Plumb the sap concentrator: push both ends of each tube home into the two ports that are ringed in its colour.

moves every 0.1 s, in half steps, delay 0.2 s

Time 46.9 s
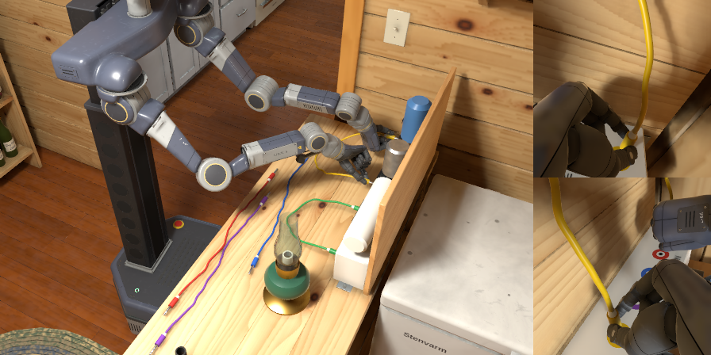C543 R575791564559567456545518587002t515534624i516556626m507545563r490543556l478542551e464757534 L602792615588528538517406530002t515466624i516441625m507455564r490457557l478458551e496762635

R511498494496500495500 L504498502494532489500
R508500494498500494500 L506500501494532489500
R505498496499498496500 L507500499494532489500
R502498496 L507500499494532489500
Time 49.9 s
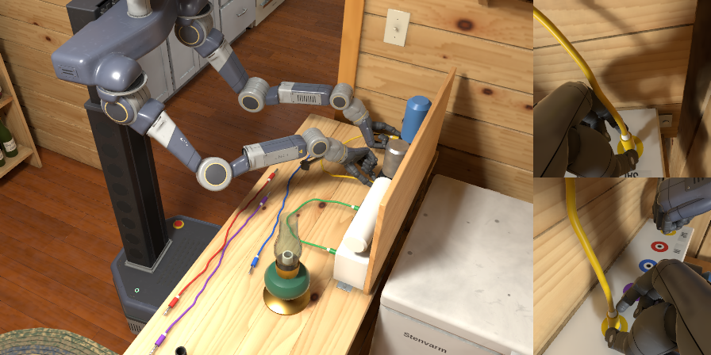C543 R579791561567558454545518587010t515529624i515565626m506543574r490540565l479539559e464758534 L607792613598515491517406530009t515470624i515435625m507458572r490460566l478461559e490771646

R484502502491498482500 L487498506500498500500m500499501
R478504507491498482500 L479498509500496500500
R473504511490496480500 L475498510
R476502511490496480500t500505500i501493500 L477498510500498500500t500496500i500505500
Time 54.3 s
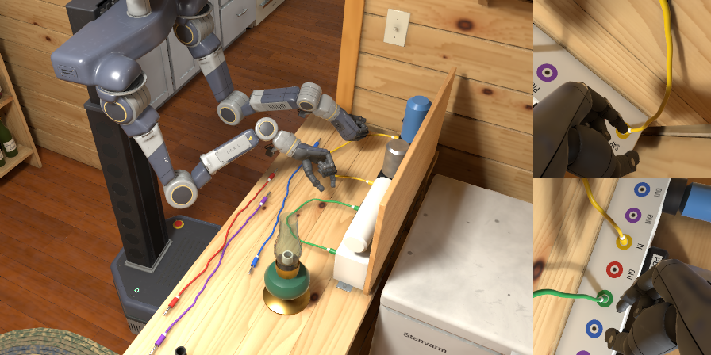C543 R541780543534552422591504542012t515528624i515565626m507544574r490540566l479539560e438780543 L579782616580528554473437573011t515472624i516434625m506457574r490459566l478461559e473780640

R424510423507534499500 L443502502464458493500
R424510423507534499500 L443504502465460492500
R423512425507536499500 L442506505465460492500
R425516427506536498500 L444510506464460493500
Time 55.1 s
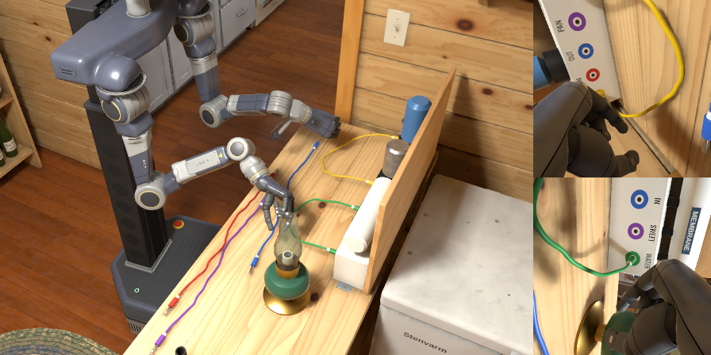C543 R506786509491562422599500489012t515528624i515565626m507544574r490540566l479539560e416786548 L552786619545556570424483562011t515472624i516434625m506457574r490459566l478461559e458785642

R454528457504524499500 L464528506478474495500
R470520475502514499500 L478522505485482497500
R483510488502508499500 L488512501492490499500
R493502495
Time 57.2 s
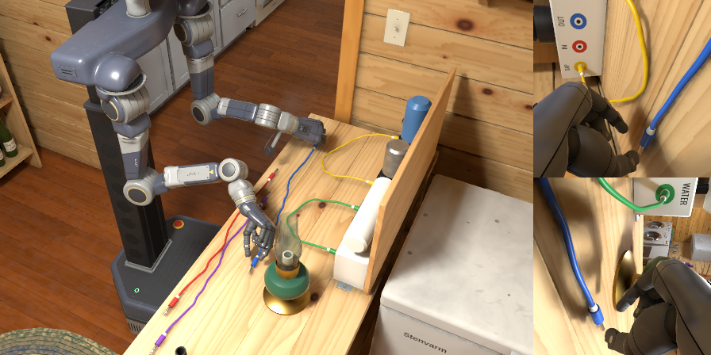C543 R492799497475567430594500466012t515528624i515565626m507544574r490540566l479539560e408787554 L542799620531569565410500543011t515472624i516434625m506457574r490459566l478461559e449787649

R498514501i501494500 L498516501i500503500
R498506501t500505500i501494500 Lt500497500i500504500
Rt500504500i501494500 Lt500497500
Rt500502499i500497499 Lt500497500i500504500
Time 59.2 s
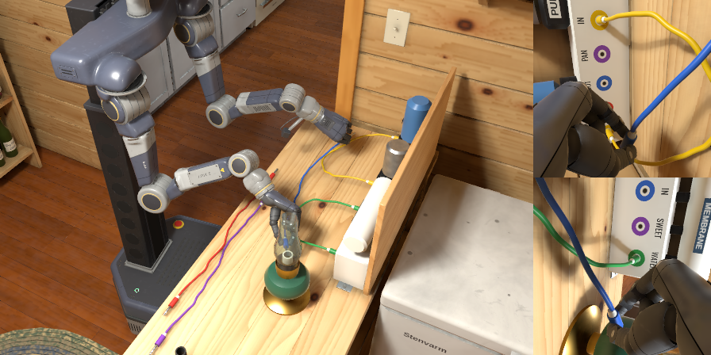C543 R515786499502566425599507509002t515534624i516558625m507545564r490541557l478541552e422785543 L565786606556569546442493581001t515464624i516441625m506456565r490459557l478459552e464782639

R545492541501462507500 L526490482504544505500r499499499
R541494542501462504500 L522494485504542505500i501515494r500499499
R536496543501460504500 L517496489504542505500
R533498545502460506500 L513500490504544505500
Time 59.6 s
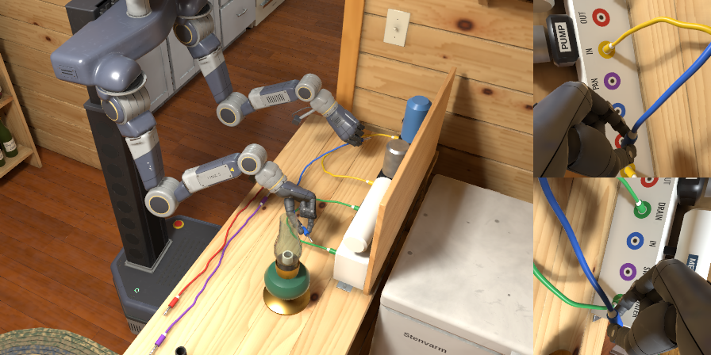C543 R528783507521567429592512538002t515534624i517557625m507545563r490543556l478542551e428782536 L574783600566570527472489595001t515464624i517441625m506455563r490458556l478458551e474779638

R530502545502462506500 L509502493502544503500
R531504542501462504500 L509504493502544503500
R531510539501462504500 L509510493505542503500
R533516535501462504500t503514495i502486494 L511516491505542503500t502487495i502513495
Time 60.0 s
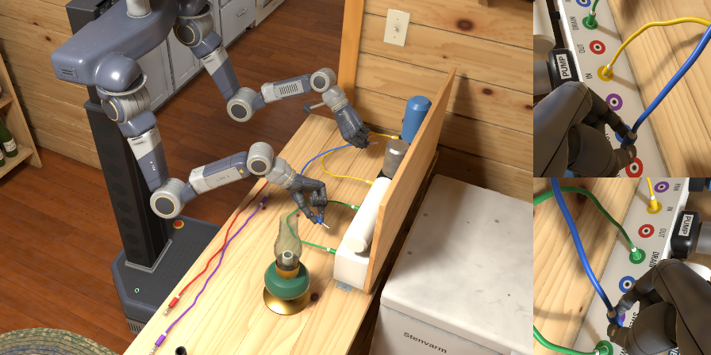C543 R536783517538569438576515564002t515534624i517557625m507545563r490543556l478542551e432779532 L578783597570571507505486599001t515464624i516441625m506455563r490457556l478458551e482775639

R535524526501466504500t502509498i501491497m500500499 L517522489504538505500t501492498i501508498m500500499
R536528513501472504500t501507498i500493498 L523528487502532503500t501495498i501505498
R528524503501480502500i500493498 L520526490501522502500t501495499m501500500
R516516498501490502500t501507498m500500501 L513518494500510500500i501506498m500500501
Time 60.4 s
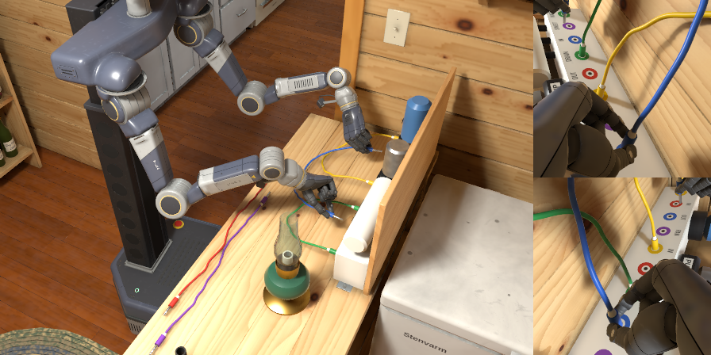C543 R546788526552571453552518584003t516534624i516558625m507545563r490543556l478542551e439774528 L582787593566574486539483591001t515464624i516441625m506455563r490457556l478458551e493767640

R505506496 L506506498500504500500
Rr500500501 Lt500494498r500500501
Li501507498
R498500501t500506498
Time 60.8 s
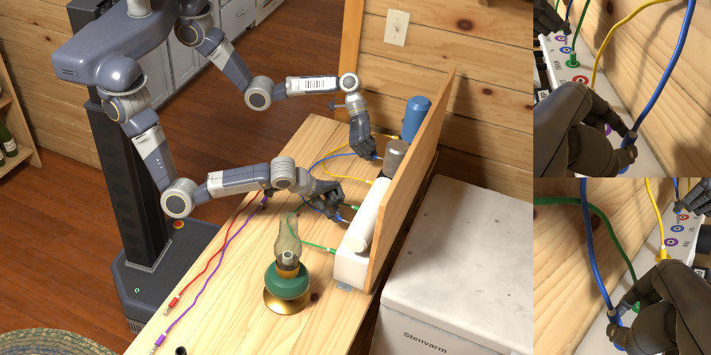C543 R550791525554572457546518587003t516534624i516558626m507545563r490543556l478542551e440773527 L585791591564574481546483587002t516465624i516440625m506455563r490457556l478458551e495765640

L499500498501500502500
R502500499501494502500 L503498498505504506500
R508498497502490503500 L509494495506508511500
R511496494502492503500 L512496496503506508500
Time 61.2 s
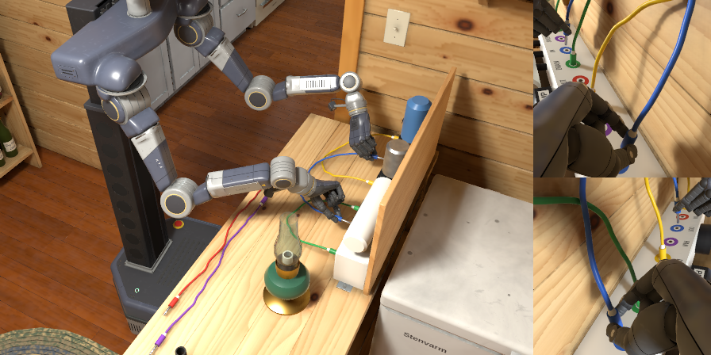C543 R550791525554572457546518587003t516534624i516558626m507545563r490543557l478542551e440773527 L585791591564575481546483587002t516465624i516440625m506455563r490457557l478458551e495764640

R511496494 L511498494
R511498494 L511498494
R511498494499500498500 L511496494
R511498494496500495500 L512498493497500492500
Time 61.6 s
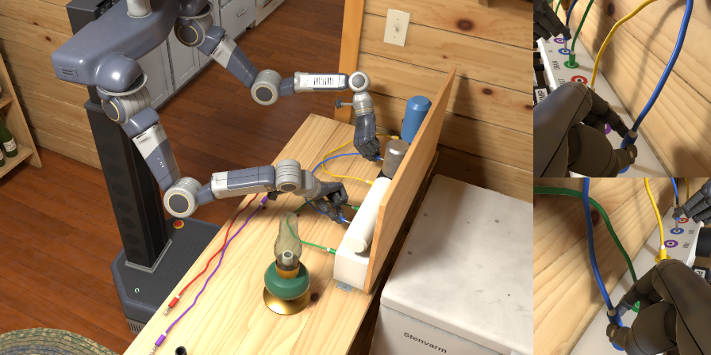C543 R552791524555574461541517590003t516534624i516558626m507545563r490543557l478542551e444771525 L587791590559578481550483585002t516465624i516440625m506455563r490457557l478458551e501758639

R512498493495498491500 L511500494492502486500
R512500493497498490500 L509500495490504485500
R509500493497498490500 L509500495490504485500
R506500495494498489500 L508500497490502485500
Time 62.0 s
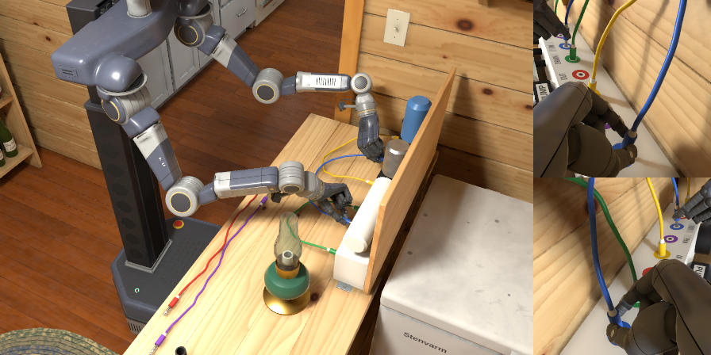C543 R556791523558571459541518590003t516534624i516558626m507545563r490543557l478542551e445770525 L590791588563575478550483585002t516465624i516440625m506455563r490457557l478458551e501757639

R503500498494498489500 L504500499490502485500
R502498499 L500500500494502489500
Lt499494499
hold
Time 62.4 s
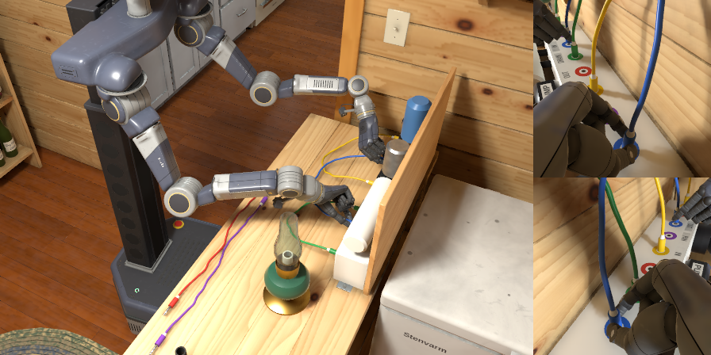C543 R558791521564565458541518590003t516534624i516558626m507545563r490543557l478542551e443771526 L593791587570565472550483585002t516465624i516440625m506455563r490457557l478458551e499760639

hold
R498500501495500491500t500503499i501496499 L497500500497500492500t500497499i501504499
R497502502492500483500t500501500i500499500 L497500500490502485500t500500499i500501500
R494502502492500481500t500499500i500502500 L496502501488502481500t501502500i500498500
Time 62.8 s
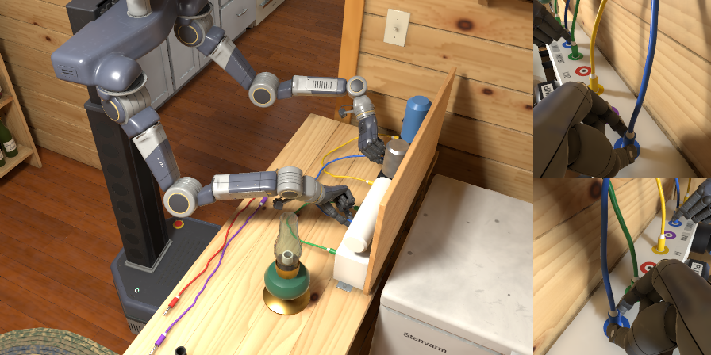C543 R558791521564564458541518590003t516534624i516558626m507545563r490543557l478542551e443771526 L593791587571564471550483585002t515465624i516440625m506455563r490457557l478458551e498761639

R493504501491498482500t500497500i499503500 L494502502490500480500t500503500i499497500
R488504504490498480500t500496500i499504500 L488504504491500482500
R483502508490500480500 L482504509491502482500
R477502510491500482500t500499500i500503500m500500502r500499502l500499501 L476502511490502480500t500502500i500499500m500501504r500502503l500500502
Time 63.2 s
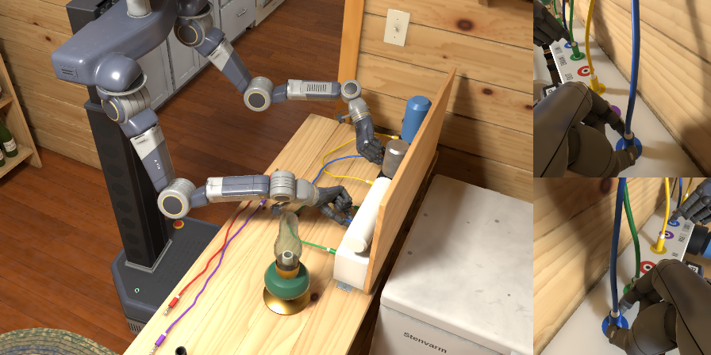C543 R558792521572552455543518589006t515532624i516561626m507545563r490543557l478542551e438775528 L593791587579552466548483586005t516467624i516438625m506455563r490457557l478458551e493766640

R474502513491500482500t500504500i501493499m499498511r500497509l501497509 L474502513490502480500t500496500i501504500m500501511r500503509l501503509
R480504510490500480500t500505500 L480502510489502483500l501503508
R489504506491498482500l501499506 L489502506490500485500i500505500
R497502502494498489500t500504500i501495500 L497502502494500489500t499496500i500505500
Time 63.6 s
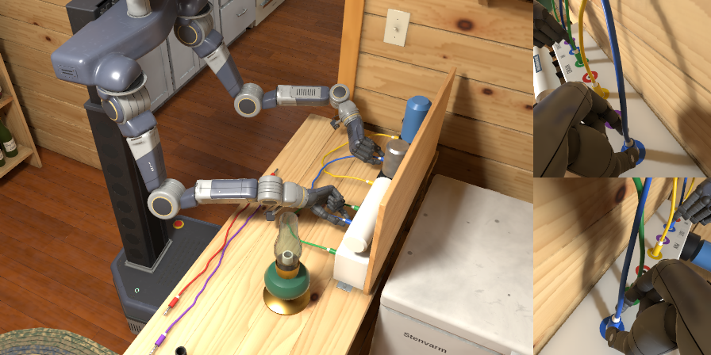C543 R553792523580536451546518587005t515532624i516560626m506544570r490541562l478539556e427782535 L588792589585535461547482587004t515467624i516438625m506457571r490460563l479460557e483775642

Rt500503500 Lt499496500i500505500
R502498499t500504500i499500500 L502500499t500496500i501505500
Rt500504500 Lt500499500i500503500
R500498497t500501500i500499500 L500498497t502486495i503515494m500500499r500499499l500500499
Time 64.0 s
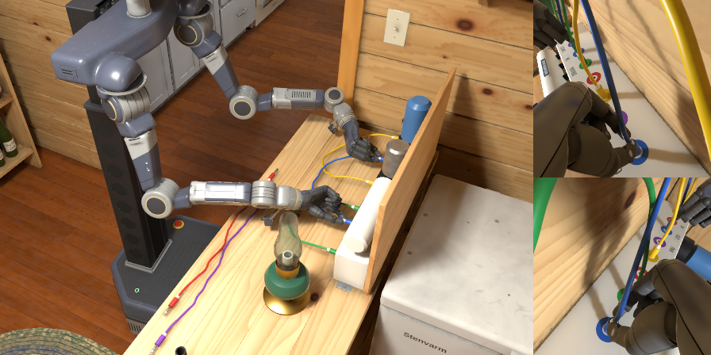C543 R553792524582528451546518587000t515535624i516556626m506543574r490540566l479539560e425782536 L588792590587528460546483587000t515463624i516443626m506456574r490460566l479461559e481776643

R503500498t501512496i503485495m500500498r500500499l500500499 L503498498t503473488i505528487m500500497r500500497l500500497
R509500495t502524489i505472487m500500497r500500497l501500497 L509498495t504464482i507535480l501500497
R515500490t504534483i507464480m500500497 L515500490t504465482m500500497r500500497
R524500486t503533483m500500497r500500497l501501497 L524500486m500500497r500500497l501499498
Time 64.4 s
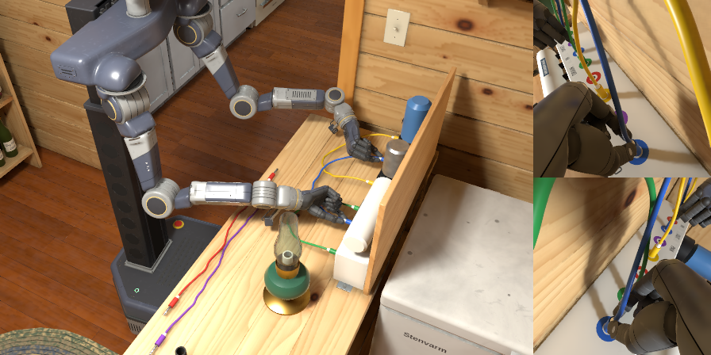C543 R553792524582528451546518587000t516537624i516556626m506543574r490540565l479539560e426782535 L588792589587529460546483587000t515462624i517445626m506456573r490460564l479461558e482775642

R532500480m501500497r500500497l501500497 L534500481m500500497l500500498
R535500477m501500497l500500498 L538500480m500500497r500500497l500500498
R537502476m500500497r500501497l500500498 L538502480m500500497l500500498
R535502477m500500497l500500498 L538502480m500500497r500499497l500499498
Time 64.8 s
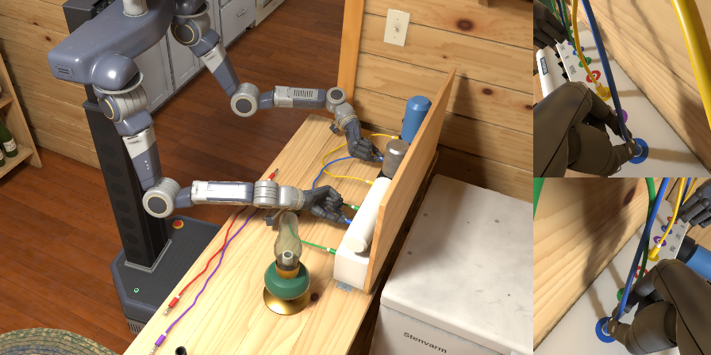C543 R554792524582529451545518587000t516537624i517554626m506544570r490540562l479539556e428781534 L589791589587529460546483587000t515462624i517445626m506456569r490460561l479460555e485773642

Rm500500497r500501497l500501498 Lm500500497l500499498
Lm500500497
Rm500500497r500501498l500501499 Lm500499498r500499499l500499499
R533502477 L535502480
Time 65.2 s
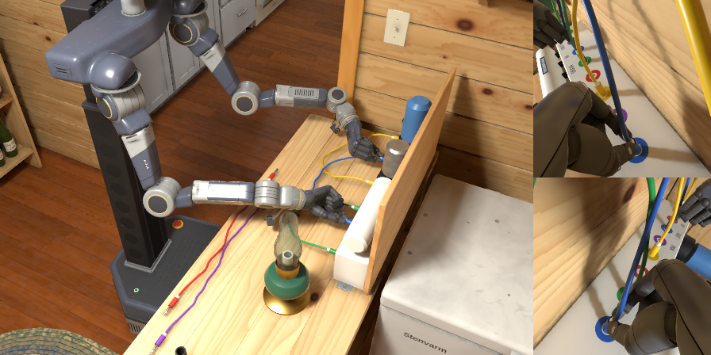C543 R555792523582529451545518587000t516537624i517553626m507544566r490541558l479539553e429780533 L589791589587529459547483587000t515462624i517445626m506456565r490459558l479460553e486772641

R524502481 L526502485
R513502487i506467481m500501499r500501499l500501499 L515502490t504466483r499499499l500499499
R504502492t502525490i505477488m500500502r500500501l500500501 L506502495t503475489i505525487m500500502r500500501l500500501
R499502496t500507497i501496496m500500507r500497503l500500503 L500500497t501494497i501506496m500502506r500499504l500501503
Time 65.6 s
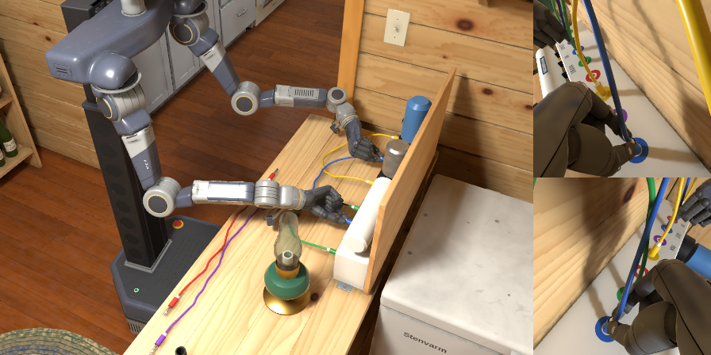C543 R555792523582529451545518587000t516537624i517553626m507544563r490542557l478540552e429780533 L589791589587529460546483587000t515462624i517445626m506455563r490459557l478459552e486773642

R500498497502502503500t499493500i499510499m500499506r500499505l501498507 L500496497502500503500t500508500i499492499m500500507r500501505l500501505
R502492499506502511500t499490501i499511500r500499504 L501492494506498511500t500511501i499490500m500500504l500501504
R498478504509502518500t499489501i498511501m500499504r500500503l500500503 L496478495508496517500t500511501i499488501m500500502r500503504
R490466510512506519500t500495501i499505501r500500502l500500502 L487466500510494520500t500505501i499495501m500500502r500502503l500500502
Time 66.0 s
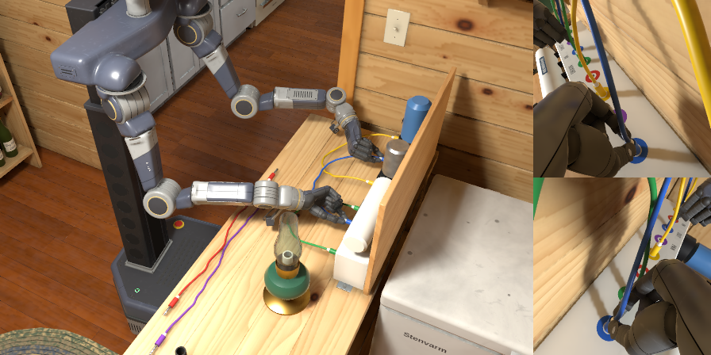C543 R554792523582530451546518587000t516536623i516557624m507544569r490540560l478540555e427782535 L589792589587530460546483587000t515464624i516444624m506456569r490458560l478459554e483775642

R476466509510518510500t500499500i500501500r500500502 L478466505505488516500t500501500m500500502r500500502
R462468504507528502500t500501500i500499500m500501502r500500502 L472472504499482511500t500499500i500501500m500500502r500499502l501501503e476514489
R439470490507538499500r500500502 L462476500495474509500m500500502r500499502e457522488
R416470472510546497500t500501500r500500502 L452476497491466512500t500499500l501501501
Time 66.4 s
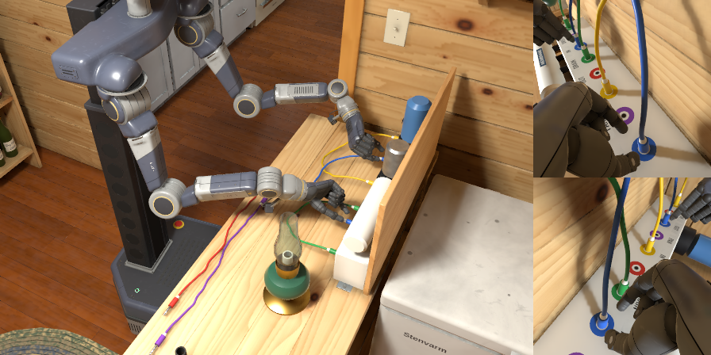C543 R552787524574543448550516585013t515527624i515567625m507543572r490540563l478539559e430781534 L587787589584543467543484589013t515473625i515434626m506456572r490461564l478460557e484774641

R403476454509546495500 L443478492491464512500m500500502
R398486445508544497500 L436480487491466512500
R399492440509540498500 L430486482491464512500
R401496436507536499500 L427490479491464512500
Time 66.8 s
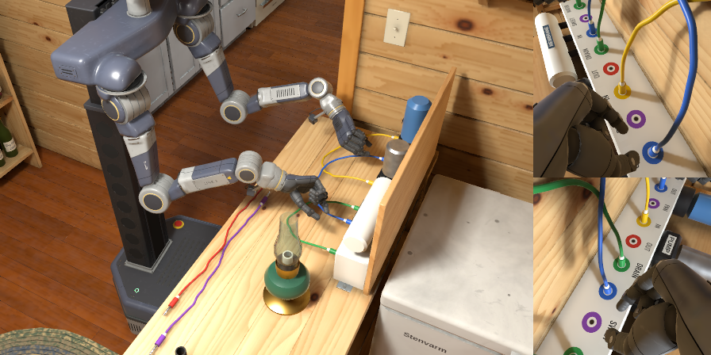C543 R532781516553546429577509563011t515528624i515566625m507544574r490540566l478539559e416786547 L575781588585550487519492598012t515472625i515434626m507456574r490460566l479461559e470781640

R402498434506534498500 L422492475491464512500
R404500433506534498500 L418496473491464515500
R403502431506532498500 L417498472491466512500
R404502430504530499500 L419500472491466512500
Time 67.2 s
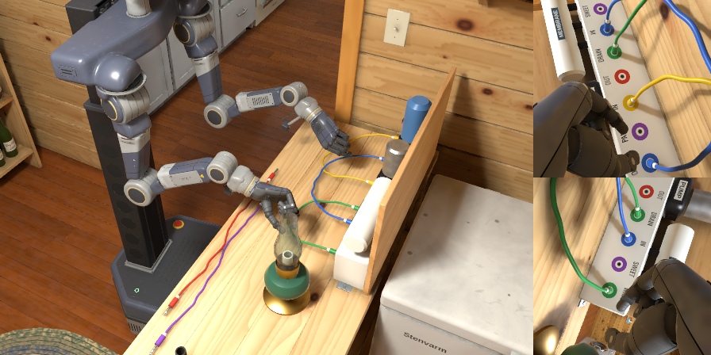C543 R512780503535549420590505543011t515528624i515566625m507544574r490540566l478539559e408787554 L561780585582557504496498600011t515472625i515434626m507456575r490460566l479461559e460784640

R407504431504528499500 L420500469491466512500
R407504431506528498500 L420502469493466511500
R406506429506530498500 L420506469493466511500
R407508428504530499500 L421506468491466512500
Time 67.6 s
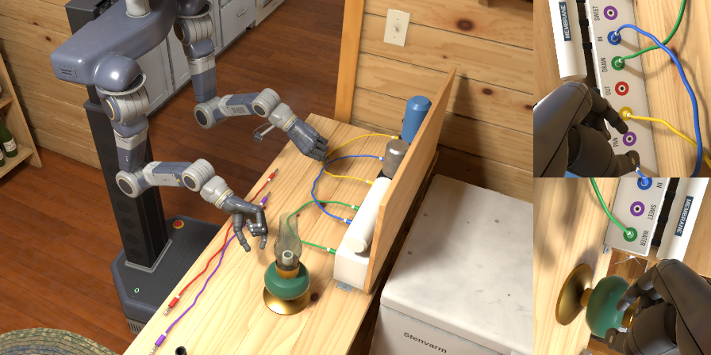C543 R490781487517553417598502521011t515528624i515566625m507544574r490540566l478539559e402787562 L542780578573565520470503595011t515472625i515434626m507456575r490460566l479461559e453785641

R409510427504530499500 L422508465493466513500
R409510424506530498500 L423512464493466513500
R413512421506532498500 L425514463491466512500
R415516422506532498500 L426516461491466512500
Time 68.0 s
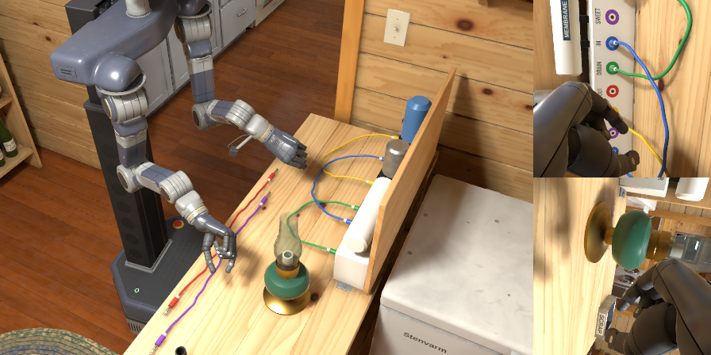C543 R468783471498556417600500498011t515528624i515566625m507544574r490540566l478539559e402786566 L524782571560572534447505585011t515472625i515434626m507456575r490460566l479461559e451784636

R418520419506532498500 L433522461491464512500
R423524418507532499500 L441526460493464513500
R435526424504530499500 L453528463493468513500e485478448
R448526434504528499500 L467530468493474511500
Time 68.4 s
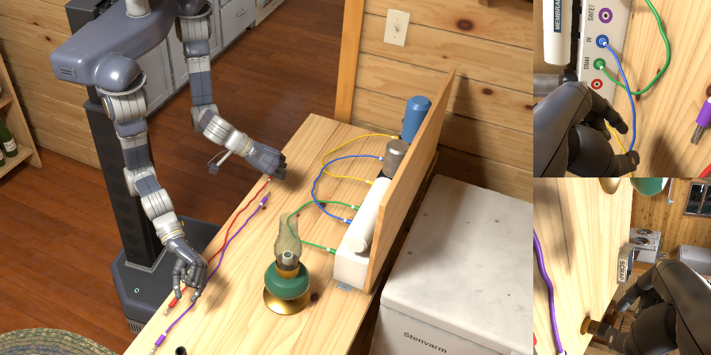C543 R449787453480561423597499474011t515528624i515566625m507544574r490540566l478539559e407787560 L507786563543579543426504567011t515472625i515434626m507456575r490460566l479461559e449781626

R467520455504520499500 L480524478495482507500
R483512475502510499500 L490514487495488504500
R493504491500504500500 L495506497
R497500500498502501500
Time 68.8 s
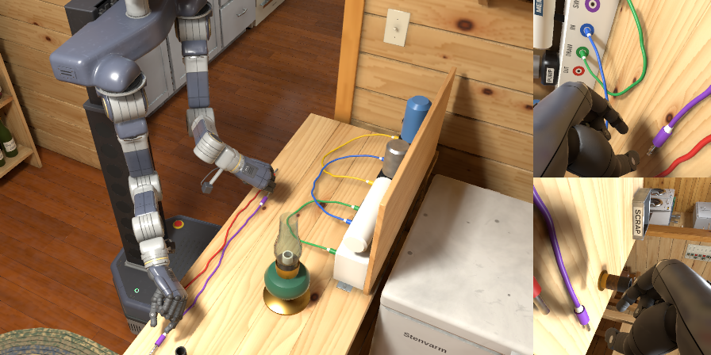C543 R436794437465565432589500455011t515528624i515566625m507544574r490540566l478539559e411787550 L498793555527584547413500550011t515472625i515434626m507456575r490460566l479461559e447776616

R500498503
hold
hold
hold
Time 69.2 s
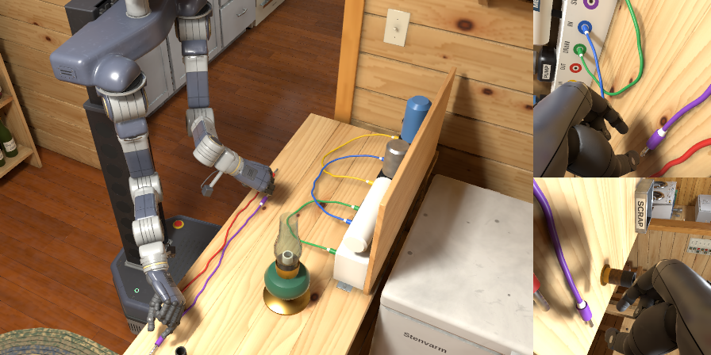C543 R435794436464564432588500453011t515528624i515566625m507544574r490540566l478539559e412787550 L498794554526585546413500548011t515472625i515434626m507456575r490460566l479461559e447776616

R500508503 L498510501500498500500
R500522503 L500522503
R500534503 L498534504500498500500
R498538504t500504500i500496500 L500540503t500495500i500505500
R498534504i500495500 L500534503
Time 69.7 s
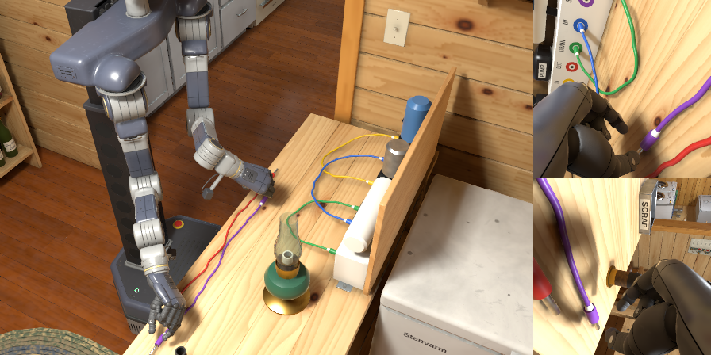C543 R436798436464564432588500453011t515528624i515566625m507544574r490540566l478539559e411787551 L498797554525585547412500547011t515472625i515434626m507456575r490460566l479461559e447776616

R498522501t500504500i500495500 L500524503t500495500i500506500
R498510501t500504500i501495500 Lt500495500i501506500
Rt500504500i501495500 L498502501t500495500i501506500
Rt500502500 Lt500498499i500503499
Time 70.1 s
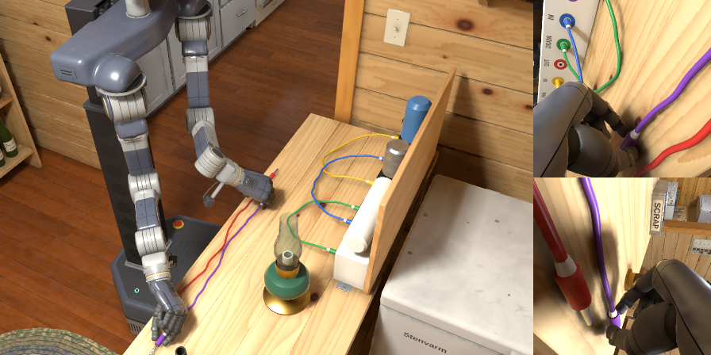C543 R436804437464564432588500453005t515532624i515561626m507544574r490540566l478539559e410787554 L498804554525585547412500547004t515467625i515440626m507456575r490460566l479461559e447777618

Rt501505498i501493497r500500499 Lt501493497i502509497m500500499r500500499
Rt502510496i502489495m500500497r500500497l501500497 Lt502486495i503515494m500500497r500500497l500500497
Rt501507497i501493497 Lt502483494i503519493l501500497
Rt501507498m500500497r500500497 Lm500500497r500500497
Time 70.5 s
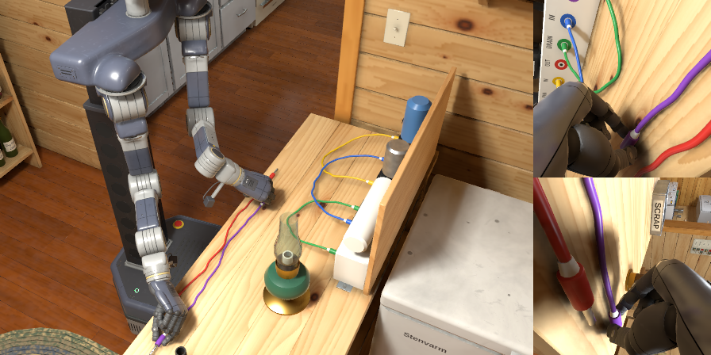C543 R436804437464564432588500453002t515534624i516558625m507544574r490540565l478539559e410787554 L498804554526585547412501547002t515465624i516441626m507456574r490460565l479461559e447777618

R500496503m500500497r500500497l501500498 Lm500500497r500500497l501499498
R502488503500498500500m500500497l500500498 L498494504m500500497l500500498
R508476504500494500500m500500497r500500497l500500498 L502484503501504502500m500500497r500500497l500500498
R519458511498486501500m500500497l500500498 L510468503501510502500t502486495i503515494m500500497r500500497l500500498
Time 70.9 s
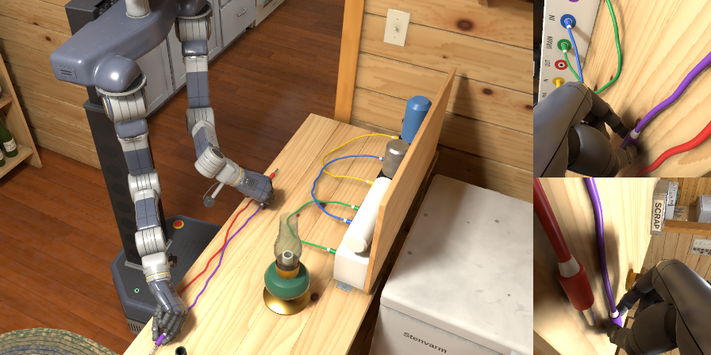C543 R436804437464564432589500454002t515534624i516558625m507544570r490540561l479539556e410787554 L498804554525585547412501547001t515465624i516442626m507456570r490460561l479460556e447777618

R532444521500476503500 L517456505501516502500t501491498i502510497m500500497l500499498
R548442538501468504500m500500497r500501498l500501498 L527448509502524503500t501493498i501508497m500500497r500499498l500499498
R562446553501462504500 L537448514502532503500m500500497
R571456564502460506500 L543454519502536503500t501491497i501509497l500499499
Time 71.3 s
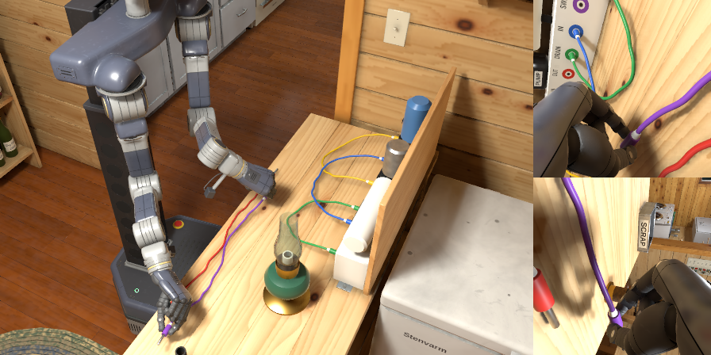C543 R441795440473564428594502466002t515534624i516558625m507544566r490540559l479539554e411787552 L501796555529584545417499555002t515466624i516442626m507456566r490460558l479460553e448777618

R574466569502462506500t501509498i501492498m500501498r499501499l500501499 L546464523502536503500t502488497i502510497m500499498r499499499l500499499
R573476570501464504500t501507498i501494498 L547472524502534503500t502487496i502512496
R573482570501464504500r500501499l500501499 L549478527504534502500t502485495i502514495r500499499
R573484570501466504500i501493498r500502499 L554482529504536502500t502484495i502516494r500499499
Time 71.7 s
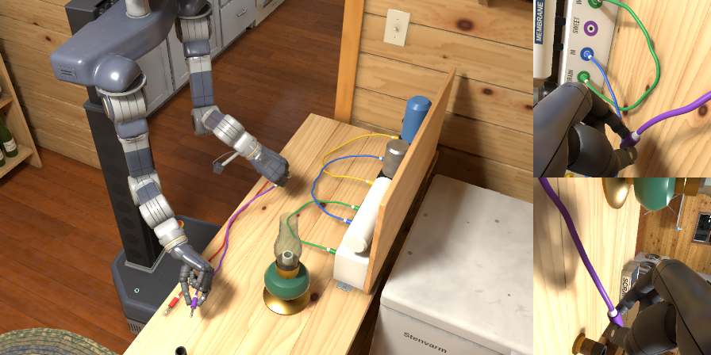C543 R459786453492563423600506495002t515534624i516559625m507545564r490541557l478541552e411787552 L512787558538584538435495576002t515465624i516442626m507455563r490459557l478459552e451779622

R576486570501466504500 L556484529502536503500t502483494i503517493
R576490570501468504500 L558486531502534503500r500498499
R576492570502468503500 L559490533504534505500
R576494570502468503500 L563492532502536503500
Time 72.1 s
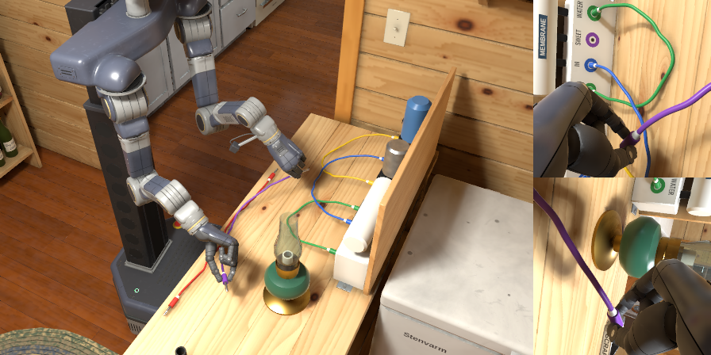C543 R476783469510564424597510522002t515534624i516559625m507545563r490543556l478541551e411787552 L524784564545584529457492590002t515465624i516442625m507455563r490458556l478458551e456780625

R577496569500470503500 L563494532504536502500
R579498568500470503500e513496474 L563496532504536502500
R579498565501468504500 L565498530502536503500
R578500563501468504500 L566502529504536505500e550474489
